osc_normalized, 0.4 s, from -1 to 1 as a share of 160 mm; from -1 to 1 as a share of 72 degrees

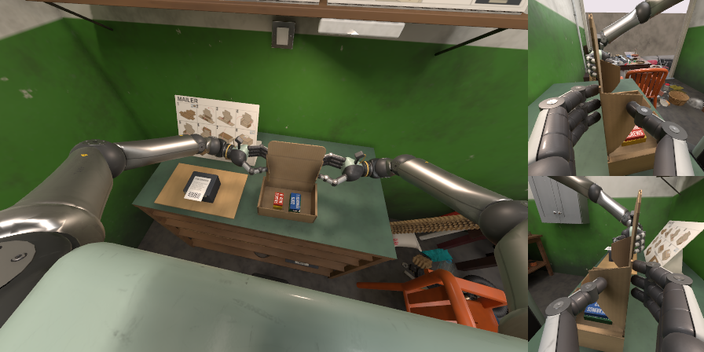R 568 -117 992, -19 98 -9, 97 20 9, 34, tips 0 -23 142, 23 31 146, 0 29 145, -23 29 145. L 560 92 993, -13 -99 -11, -99 14 -10, 36, tips 0 24 142, 23 -31 145, 0 -30 145, -23 -30 145. Base. Head 11 54. Camera 127 14 1532, 57 12 -82, 20 -98 0

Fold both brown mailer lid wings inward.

[-0.007, 0.083, 0.005, -0.008, -0.013, -0.054, 0.20, 0.000, -0.140, 0.042, 0.000, 0.035, 0.012, 0.000, 0.037, 0.011, 0.000, 0.037, 0.016, -0.003, -0.086, 0.000, 0.012, -0.012, 0.056, 0.25, 0.000, 0.060, 0.021, 0.000, -0.005, 0.006, 0.000, -0.003, 0.005, 0.000, -0.004, 0.005, 0.000, 0.000, 0.000, 0.000, 0.000]
